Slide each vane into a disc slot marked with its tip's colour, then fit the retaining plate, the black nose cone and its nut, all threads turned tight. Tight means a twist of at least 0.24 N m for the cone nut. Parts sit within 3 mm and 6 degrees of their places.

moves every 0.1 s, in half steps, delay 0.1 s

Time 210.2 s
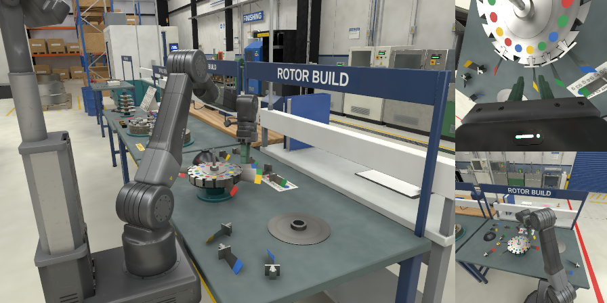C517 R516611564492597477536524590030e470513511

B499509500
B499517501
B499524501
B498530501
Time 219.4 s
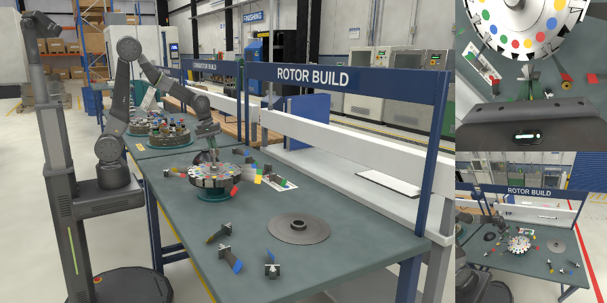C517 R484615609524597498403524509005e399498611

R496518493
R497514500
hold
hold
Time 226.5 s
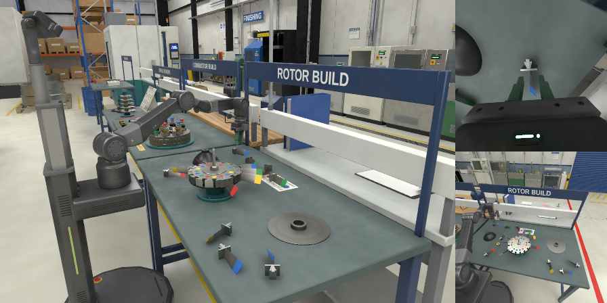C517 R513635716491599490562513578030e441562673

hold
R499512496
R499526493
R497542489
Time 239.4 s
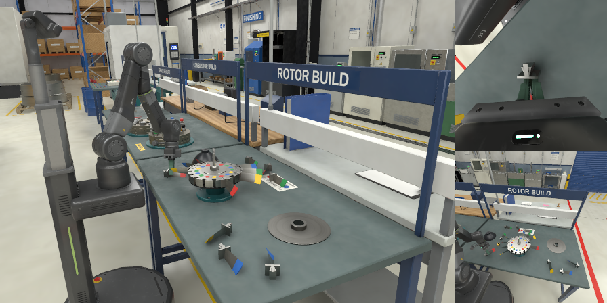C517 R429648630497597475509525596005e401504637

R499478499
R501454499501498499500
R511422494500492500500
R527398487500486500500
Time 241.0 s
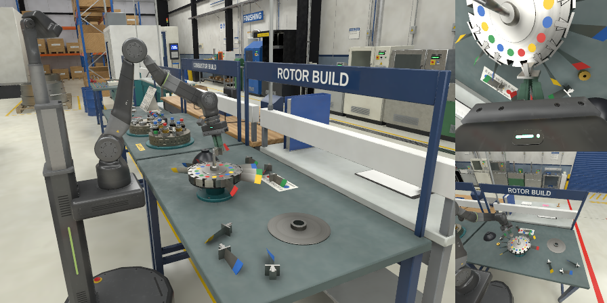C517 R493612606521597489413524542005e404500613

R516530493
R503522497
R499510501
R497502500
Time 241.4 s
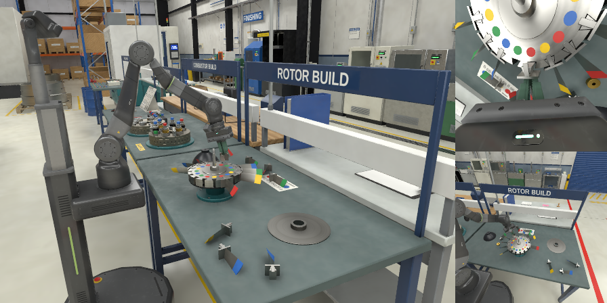C517 R496618604523597491410525536005e411503613

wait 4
R499498501
R497498503
hold
hold
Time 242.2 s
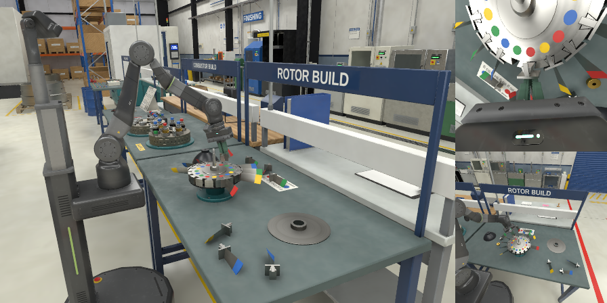C517 R496618604523597491410525536005e411503613

hold
R499502499
R500508500
R499514501
R499518501
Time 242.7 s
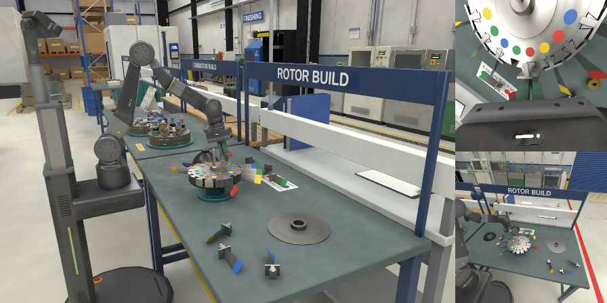C517 R496619604523597491410525536005e412503613

R497524500
R497528500
R497526500
R497522500
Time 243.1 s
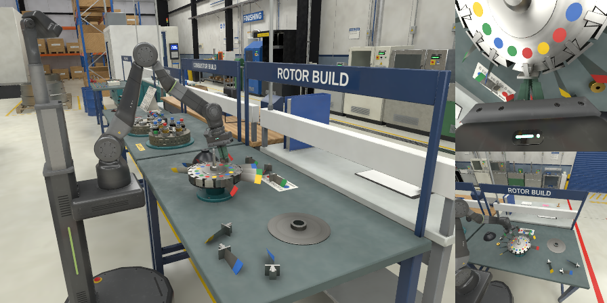C517 R496625605523597491410525536005e415505614

hold
R497502500
hold
hold
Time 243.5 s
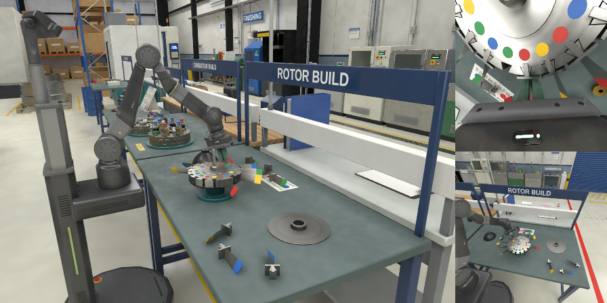C517 R496628605523597490410525536005e417506614

R497500500500500500525
hold
hold
hold
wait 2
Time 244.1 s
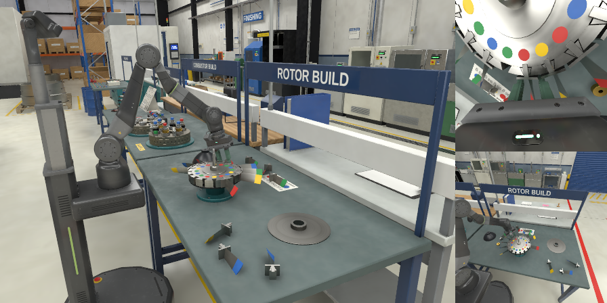C517 R496628605523597490410525536030e417506614

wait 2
R497480500
R496456501
R492424506
R490402510500502500500
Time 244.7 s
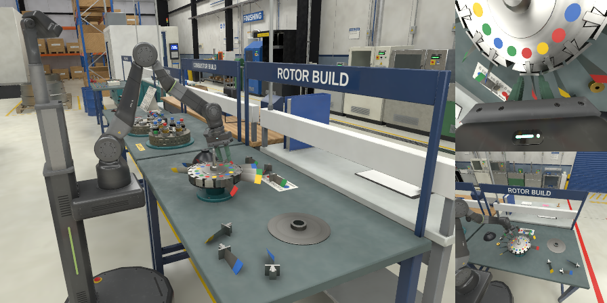C517 R496622605523597491410525536030e414505613

R494390520500510500500
R500394534500516500500
R511428551500524500500
R522468565500534500500
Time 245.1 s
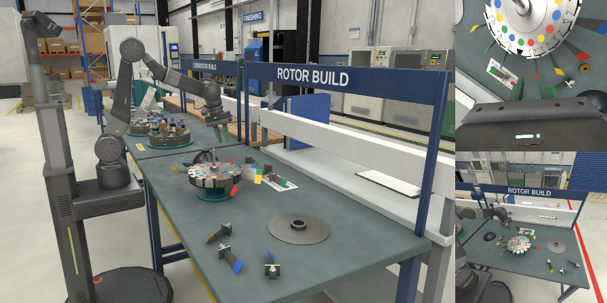C517 R495599610523597489414525544030e402499613

R528516582499544501500
R524548595500552500500
R501566598500558500500
R473568595501560499500
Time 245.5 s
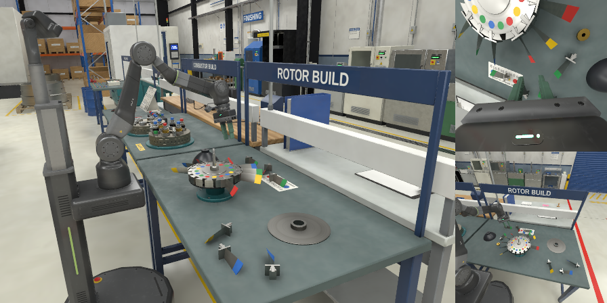C517 R501604629517597481434525570030e410503621

R445568586501558499500
R428570572501554499500
R435578551501546499500
R452582531503534500500
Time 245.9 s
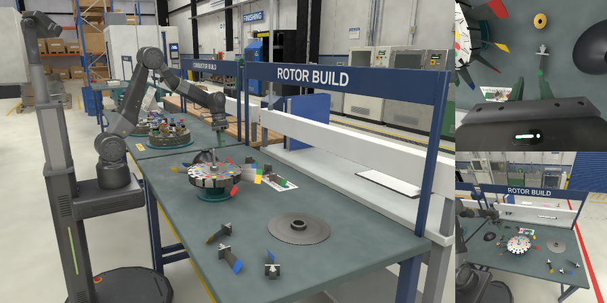C517 R489620646509597476468526591030e414509633

R472570511501520501500
R487552499
R496534493
R500520494
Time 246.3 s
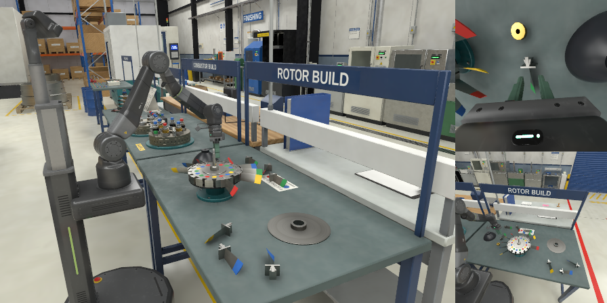C517 R484634649505597475480525595030e419513640

R500508497
hold
R499498499
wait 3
R500512494
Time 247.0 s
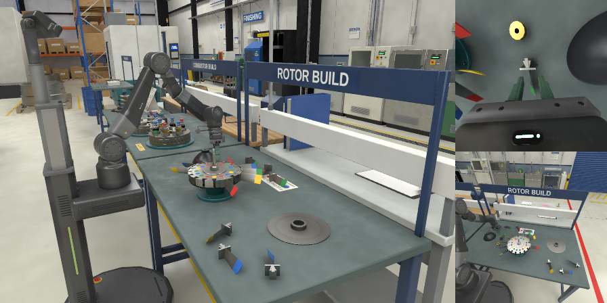C517 R485636648505597475479525595030e420514640

R501526490
R501540487
R500546486
R500538486
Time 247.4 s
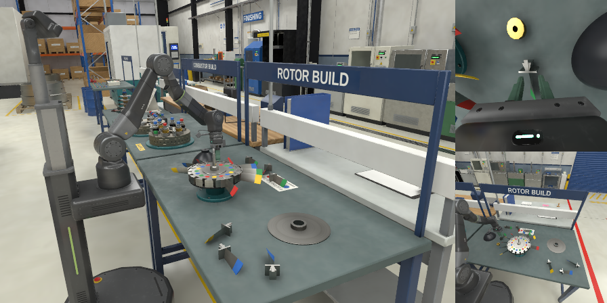C517 R485642646505597475479525595030e423516641

R500526492
R499512496
hold
R499498499
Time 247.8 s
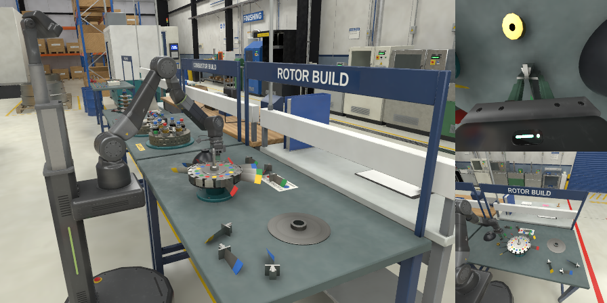C517 R485647645505597475479525595030e427519642

R500498500501500499470
hold
hold
hold
hold
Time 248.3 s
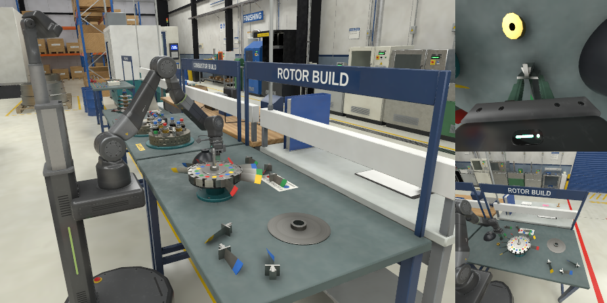C517 R485647645505597476480525595030e426519642

hold
hold
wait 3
R499482499
R499460496500498500500
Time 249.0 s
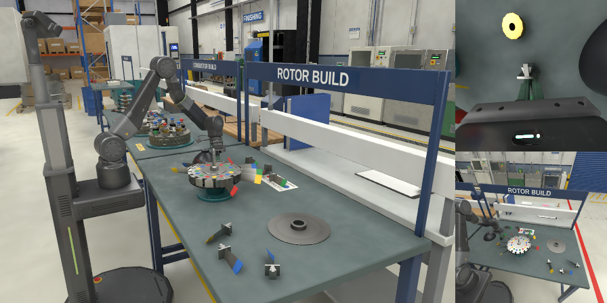C517 R485647645505597476479525595005e426519642

R504428487500496500500
R509406477500492500500
R514392466500488500500
R520388455499486501500
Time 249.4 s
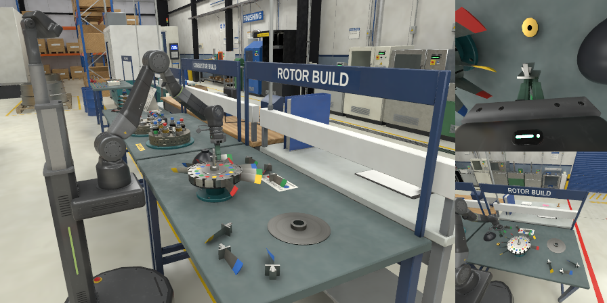C517 R487631642507597477475524594005e420513636

R526394441499480501500
R531404429500476500500
R538426414499470499500
R544450403499466499500
